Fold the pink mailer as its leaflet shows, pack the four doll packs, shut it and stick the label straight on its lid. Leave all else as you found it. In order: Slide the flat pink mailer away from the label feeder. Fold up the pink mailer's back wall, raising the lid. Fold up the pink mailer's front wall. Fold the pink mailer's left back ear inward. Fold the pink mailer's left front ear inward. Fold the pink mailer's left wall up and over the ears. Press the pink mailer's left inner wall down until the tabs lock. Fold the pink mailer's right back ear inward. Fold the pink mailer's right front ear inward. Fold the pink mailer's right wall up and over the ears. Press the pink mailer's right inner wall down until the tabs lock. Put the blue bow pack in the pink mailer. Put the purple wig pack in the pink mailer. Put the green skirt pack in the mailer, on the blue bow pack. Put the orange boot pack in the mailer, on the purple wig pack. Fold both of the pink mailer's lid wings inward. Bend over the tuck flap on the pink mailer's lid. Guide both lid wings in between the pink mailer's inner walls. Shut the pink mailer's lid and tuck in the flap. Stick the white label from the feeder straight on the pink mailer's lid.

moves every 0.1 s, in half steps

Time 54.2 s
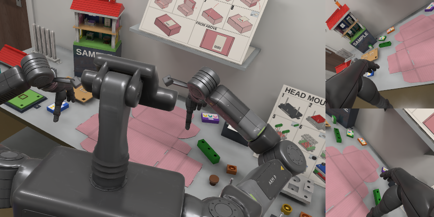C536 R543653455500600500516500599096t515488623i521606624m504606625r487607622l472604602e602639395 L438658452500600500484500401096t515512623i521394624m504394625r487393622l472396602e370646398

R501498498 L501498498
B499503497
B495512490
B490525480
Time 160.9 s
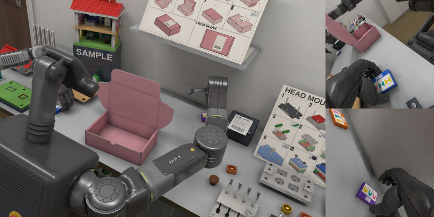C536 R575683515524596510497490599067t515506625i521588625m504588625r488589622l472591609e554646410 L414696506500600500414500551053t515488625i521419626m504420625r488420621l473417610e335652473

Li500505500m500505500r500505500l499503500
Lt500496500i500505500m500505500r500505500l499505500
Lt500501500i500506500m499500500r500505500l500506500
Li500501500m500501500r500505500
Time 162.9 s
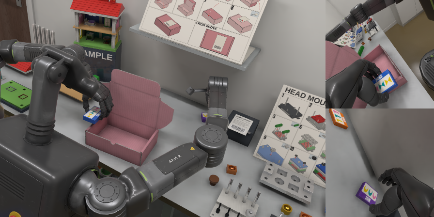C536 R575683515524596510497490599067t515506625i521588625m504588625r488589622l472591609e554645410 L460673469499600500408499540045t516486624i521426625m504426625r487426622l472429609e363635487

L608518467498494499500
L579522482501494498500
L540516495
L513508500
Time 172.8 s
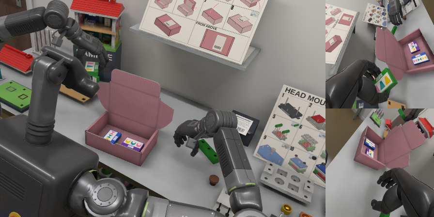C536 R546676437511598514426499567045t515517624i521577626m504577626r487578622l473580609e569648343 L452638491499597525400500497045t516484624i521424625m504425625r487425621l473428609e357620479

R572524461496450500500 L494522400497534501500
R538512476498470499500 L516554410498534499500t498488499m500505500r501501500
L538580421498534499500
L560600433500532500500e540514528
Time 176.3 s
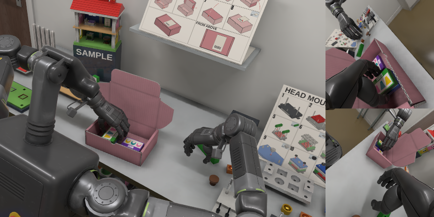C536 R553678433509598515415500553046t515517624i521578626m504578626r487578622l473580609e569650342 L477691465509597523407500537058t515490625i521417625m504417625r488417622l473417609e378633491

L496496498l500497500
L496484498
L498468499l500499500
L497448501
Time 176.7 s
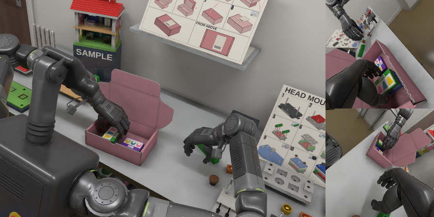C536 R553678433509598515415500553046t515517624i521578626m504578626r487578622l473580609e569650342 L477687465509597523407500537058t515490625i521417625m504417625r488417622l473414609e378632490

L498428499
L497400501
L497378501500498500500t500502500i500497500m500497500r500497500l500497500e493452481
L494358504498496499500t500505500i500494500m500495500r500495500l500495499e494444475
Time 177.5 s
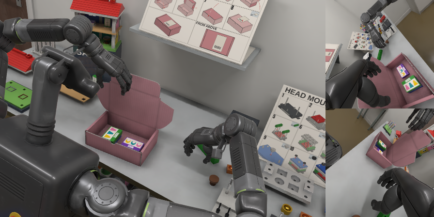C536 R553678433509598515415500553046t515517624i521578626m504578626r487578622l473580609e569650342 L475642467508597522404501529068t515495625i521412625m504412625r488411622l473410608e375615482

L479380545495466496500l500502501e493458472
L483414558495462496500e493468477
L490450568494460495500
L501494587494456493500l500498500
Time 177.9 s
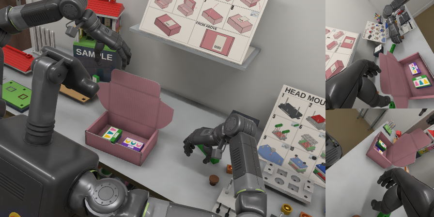C536 R553678433509598515415500553046t515517624i521578626m504578626r487578622l473580609e569650342 L472624477506598520400505506068t515495625i521412625m504412625r488411622l473411609e374608478

L510524600494452493500
L521556610494452493500
L531576612494456495500e522522519
L537588613494460493500e532524522
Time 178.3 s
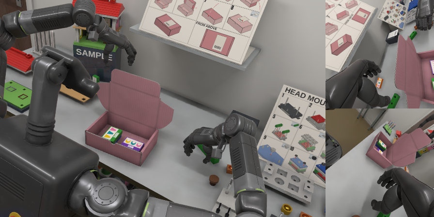C536 R553678433509598515415500553046t515517624i521578626m504578626r487578622l473580609e569650342 L477635501504599516405509471068t515495625i521412625m504412625r488411622l473411609e376612480

L542594608496462494500e540526523
L543596605496464494500e550532526
L545598606496464494500e557534525
L546598604496464494500
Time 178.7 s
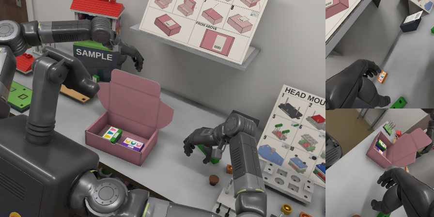C536 R553678433509598515415500553046t515517624i521578626m504578626r487578622l473580609e569650342 L486654522504599513415510448068t515495625i521412625m504412625r488411622l473411609e385617485

L548596605496464494500
L552594605495464496500
L555590608496462494500e603552511
L556578602496460494500
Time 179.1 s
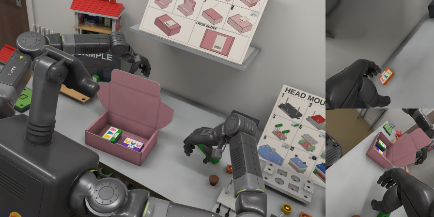C536 R553678433509598515415500553046t515517624i521578626m504578626r487578622l473580609e569650342 L494670540504599511429510431068t515495625i521412625m504412625r488411622l473411609e401626489

L552562596496460494500
L546548580496466494500
L537540562498472495500
L522526537499482497500
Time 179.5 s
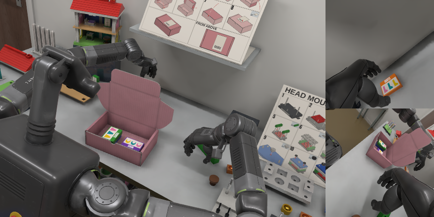C536 R554678433509598515415500553046t515517624i521578626m504578626r487578622l473580609e569650342 L504681557505600509448510415068t515495625i521412625m504412625r488411622l473411609e422637486

hold
hold
hold
hold
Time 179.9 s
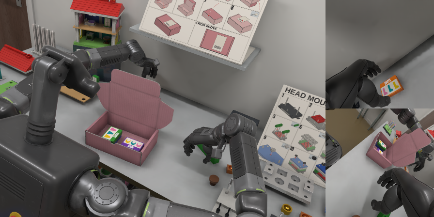C536 R553678433509598515415500553046t515517624i521578626m504578626r487578622l473580609e569650342 L505682558505600509450510414068t515495625i521412625m504412625r488411622l473411609e427639485

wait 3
L497498496
hold
hold
L497530501t500499500i500501500m500501500r500501500l499499500
L499560502501502498500r500504500l499502500
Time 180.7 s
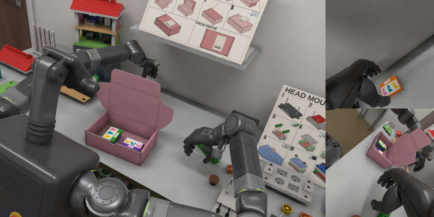C536 R553678433509598515415500553046t515517624i521578626m504578626r487578622l473580609e569650342 L505683558505599509450510414068t515495625i521412625m504412625r488411622l473411609e427640485

L501570503t500495500i500503500
L501550503t500498500m500502500r500502500l500500499
L499528502i500501500m500501500r500501500l500500499
L498516499t500494500i500504500m500503500r500505500l500505500
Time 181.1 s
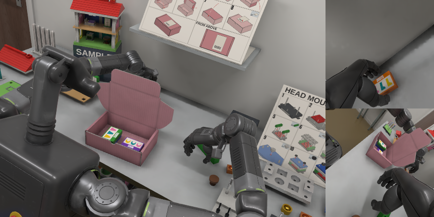C536 R553678433509598515415500553046t515517624i521578626m504578626r487578622l473580609e569650342 L506694559505599509449510414063t516492625i521415625m504413625r488415622l472413609e427646486

L496506498t499496500i500505500m500505500
Lt499496500i500505500m500505500r500505500l500507500
Lt500496500i500505500m500505500r500505500l500505500
Lt500496500i500505500m500505500r500505500l500505500
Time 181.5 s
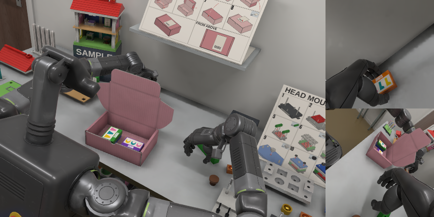C536 R553678433509598515415500553046t515517624i521578626m504578626r487578622l473580609e569650342 L506696559506599509449511414054t515488625i521420625m504419625r488421622l472420609e427647486

Li500505500m500505500r500505500l500506500
Lt500496500i500505500m500505500r500505500l500506500
Lt499500500i500505500m500505500r500505500l500505500
Li500499500m500505500r500499500l500505500
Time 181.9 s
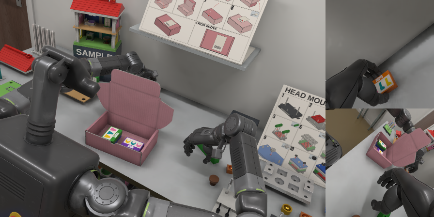C536 R553678433509598515415500553046t515517624i521578626m504578626r487578622l473580609e569650342 L506696559505599509449510414048t516487625i521425626m504425626r488426622l472427609e427647486

Li500499500m500506500l500505500
Lt500495500i500502500m500500499r500501500l500501500
Lt500490499i500506499m500501499r500501500l500499500
L497496496t501486499i500507499m500502499
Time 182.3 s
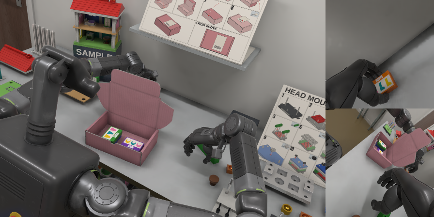C536 R553678433509598515415500553046t515517624i521578626m504578626r487578622l473580609e569650342 L506696559506599509449510414048t515488625i521425626m504426626r488425622l472431609e427647486

L497470488r500502500e496476500
L498438472t501486498i500507499m500505499l500501500e484450501
L497408441502498501500t500487498
L495400409500496500500r500503499
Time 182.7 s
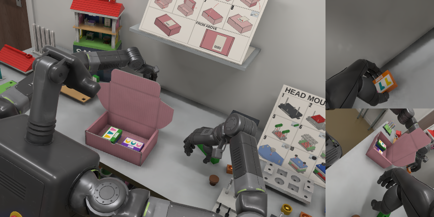C536 R554678433509598515415499553046t515517624i521578626m504578626r487578622l473580609e569650342 L506687554505599509450511414045t516486625i521425625m504426625r488426622l472430609e423638486

L492400390500494500500
Re502500505 L490402387500494500500e459412483
L489400384e470414475
L486396385497496501500e473422469
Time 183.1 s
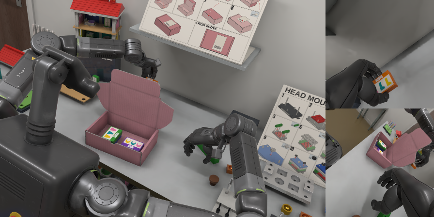C536 R553679433509599515415500553046t515517624i521578626m504578626r487578622l473580609e569650342 L505668533505599510453511413045t516486624i521426625m504426625r488426621l472430609e414620483

L485392387497496501500e480426464
L483394390497496501500e483432461
L483392392500496500500e485434457
L483392392e488438455
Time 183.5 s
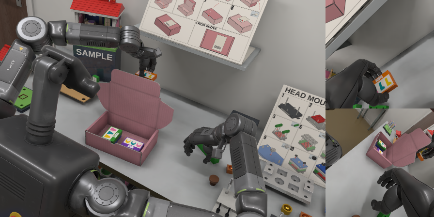C536 R553678433509598515415499553046t515517624i521578626m504578626r487578622l473580609e569650342 L502648512505599510455511411045t516486624i521426625m504426625r488426621l472430609e409606476

L483396392498496499500e496454463
L483394392497496501500e501464465
L483398392e509474471
L483398392499498502500e512468461
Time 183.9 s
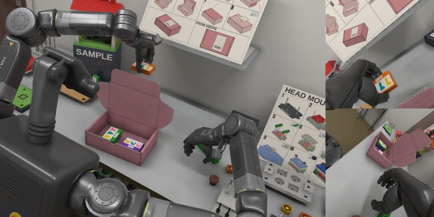C536 R553679433509599515415500553046t515517624i521578626m504578626r487578622l473580609e569650342 L499628491504599510457511410045t516486624i521426625m504426625r488426621l472430609e408598469

L483402388500496500500e512460451
L482414385500496500500e513456440
L485438396498496499500e512462446
L490470413497496501500
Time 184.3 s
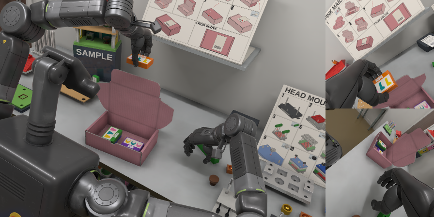C536 R553678433509598515415500553046t515517624i521578626m504578626r487578622l473580609e569650342 L496612470504599510460511409045t516486624i521426625m504426625r488426621l472430609e409590459

L495510436
L499546451500496500500
L503588466e515522525
L504618478500498500500e521536541
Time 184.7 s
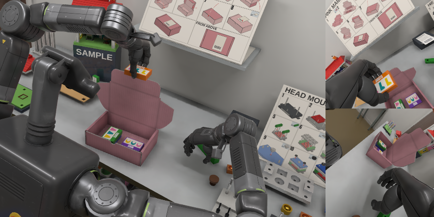C536 R553678433509598515415500553046t515517624i521578626m504578626r487578622l473580609e569650342 L497619459504599510462511408045t516486624i521426625m504426625r488426621l472430609e411589458

L504638486
L502640492500498500500
L500636496
L499630497e527536526
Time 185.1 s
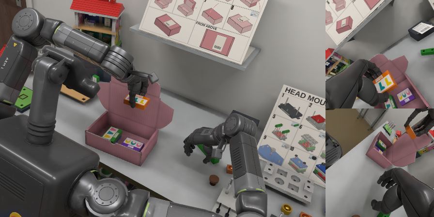C536 R553678433509598515415500553046t515517624i521578626m504578626r487578622l473580609e569650342 L498646458504599510463511408045t516486624i521426625m504426625r488426621l472430609e415597466

L498626499e530534521
L498620499
L498604499
L498582499
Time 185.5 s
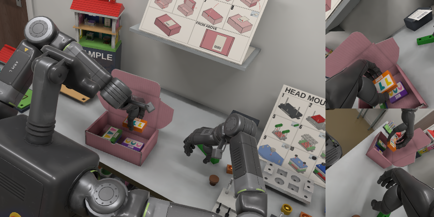C536 R553678433509598515415500553046t515517624i521578626m504578626r487578622l473580609e569650342 L498668457504599510463511408045t516486624i521426625m504426625r488426621l472430609e421604470

L496546498
L496518498
hold
hold
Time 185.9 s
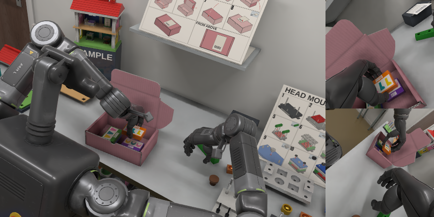C536 R553678433509598515415500553046t515517624i521578626m504578626r487578622l473580609e569650342 L498677457504599510463511408045t516486624i521426625m504426625r488426621l472430609e423607471

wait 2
L498496499
L497494501
Lt498487498m501504499r500501500
hold
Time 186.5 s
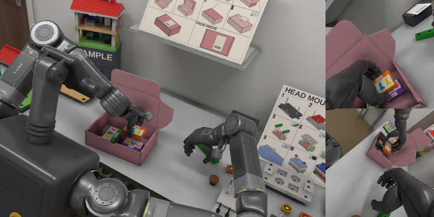C536 R553678433509598515415500553046t515517624i521578626m504578626r487578622l473580609e569650342 L498676458504599510463511408045t516486624i521426625m504426625r488426621l472430609e423607471

hold
L498536499e515512501
L500568500e527524504
L498574499t501487499e530532507
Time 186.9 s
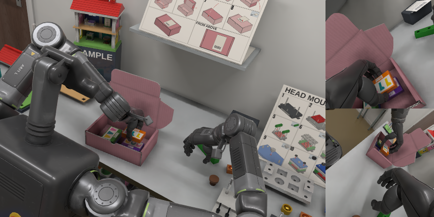C536 R553678433509598515415500553046t515517624i521578626m504578626r487578622l473580609e569650342 L498683458504599510463511408045t514486624i521426625m504426625r488426622l472430609e425609471

L498546499
L496526498
L496514498t500490499i500505499m500503499
L498506499t500497500i500502500m500501500r500501500
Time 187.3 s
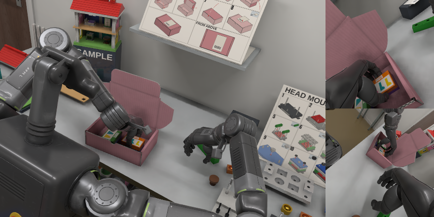C536 R553678433509598515415500553046t515517624i521578626m504578626r487578622l473580609e569650342 L498690458504599510463511408045t515486625i521426625m504426625r488426622l472430609e428613472

Lt500501500i500499500m500499500r500499500l500499500
Lt500501500m500499500r500498500l500498500
Lt500501500i500498500m500498500r500497500l500497500
Lt500502500i500497500m500497500r500497500l500497500
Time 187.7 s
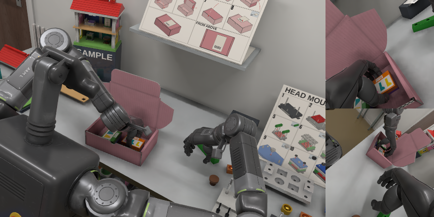C536 R553678433509598515415500553046t515517624i521578626m504578626r487578622l473580609e569650342 L498690458504599510463511408049t515488625i521424625m504424626r488424622l472429609e428613472

Lt500505500i500493500m500493500r500493500l500493500
Lt500504500i500493500m500493500r500493500l500488500
Lt500501500l500490500
Lt500498500
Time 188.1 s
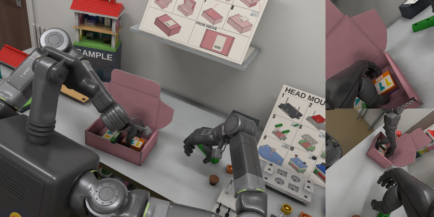C536 R553678433509598515415500553046t515517624i521578626m504578626r487578622l473580609e569650342 L498690458504599510463511408060t515492625i521417625m504417626r487417622l472417609e428613472

L496496498l500497500
L496484498
L498468499
L497446501
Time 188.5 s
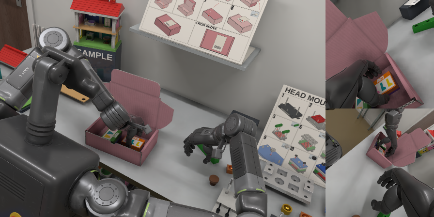C536 R553678433509598515415500553046t515517624i521578626m504578626r487578622l473580609e569650342 L498688458504599510463511408058t515490625i521417625m504417626r487416622l472414609e427612472

L496434500
L487434498500506500500e467470495
L474446499501514503500t500497500i500503500m500503500r500503500l500503500e455472501
L445466500502534505500t500495500i500505500m500505500r500505500l500505500
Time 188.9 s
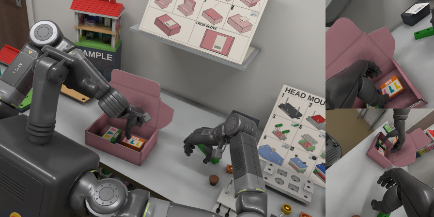C536 R553678433509598515415499553046t515517624i521578626m504578626r487578622l473580609e569650342 L496676458504599510459511409058t515490625i521417625m504417626r487417622l472415609e421606472

L417482503503554508500m500505500l500505500
L397492511505572509500t500496500i500504500m500504500r500504500
L396494519506580510500t500497500m500501500r500502500e330536550
L404492530507584512500t500499500m500501500
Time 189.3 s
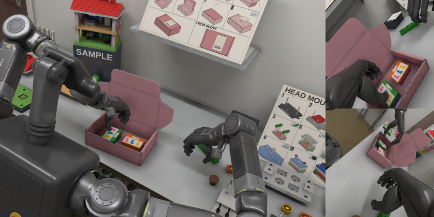C536 R553678433509598515415499553046t515517624i521578626m504578626r487578622l473580609e569650342 L479674460503599512425510435047t515484625i521422626m504422626r488422622l472420609e394609481

L411486538507582512500t500499500
L410488546506576512500
R498498499 L402494553505570509500
L391506557505564509500
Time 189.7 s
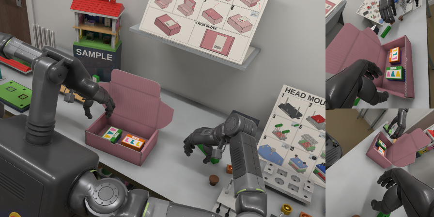C536 R553678433509598515415499553046t515517624i521578626m504578626r487578622l473580609e569650342 L461672468502599515402505481046t515484625i521423626m504423626r488422622l472420609e361624482

L382516557506560507500e363592457
L382524552506550507500e385580448
L395526543504538506500e409564448
L426522529503526504500
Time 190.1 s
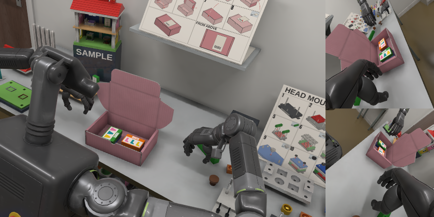C536 R553678433509598515415500553046t515517624i521578626m504578626r487578622l473580609e569650342 L440676478504599516401501514046t515484625i521423626m504423626r488422622l472420609e338640473

L462512515
hold
hold
hold
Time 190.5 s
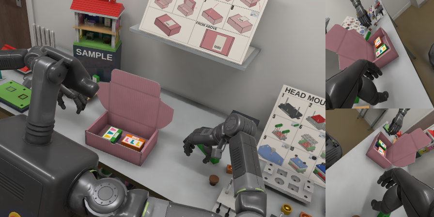C536 R553678433509598515415500553046t515517624i521578626m504578626r487578622l473580609e569650342 L435678480504599517402501520046t515484625i521423626m504423626r488422622l472420609e334643470

hold
B494495504
B483485512
L499496493502500501500 B471473521
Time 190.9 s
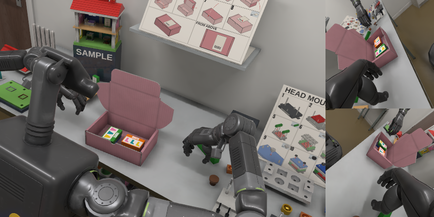C536 R553679433509599514414500551046t515517624i521578626m504578626r487578622l473580609e570650340 L434679478504599516402501519046t515484625i521423626m504423626r488422622l472420609e333643465

B464466526
B461463528
B464467525
R499502506498500499500 L499502506 B473474520
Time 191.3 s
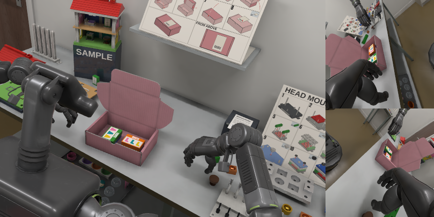C536 R553678421508598516411499545046t515517624i521578626m504578626r487578622l473580609e577650331 L432678458502598518401500512046t515484625i521423626m504423626r488422622l472420609e332643438

B486486511
hold
hold
hold
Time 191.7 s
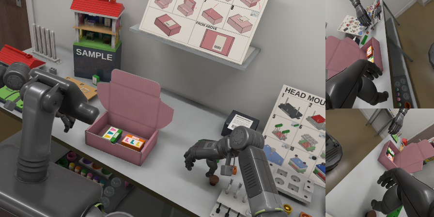C536 R554679418508599515410500543046t515517624i521578626m504578626r487578622l473580609e580650330 L431678452502598517400500509046t515484625i521423626m504423626r488422622l472420609e332643431

hold
hold
hold
hold
